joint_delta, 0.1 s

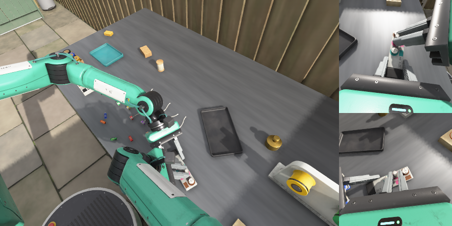R joints 101 50 -130 135 -145 89 -50, 495 -299 862, 57 -37 -73, -55 -84 0, 14. L joints 71 3 -90 78 -76 48 -47, 515 -243 837, -23 -69 -69, -95 32 0, 39. Torso joints 590. Camera 349 -451 1457, 38 46 -80, 68 -73 -9

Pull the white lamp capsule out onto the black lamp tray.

R500500500500500500500486 L500500500499500501500461
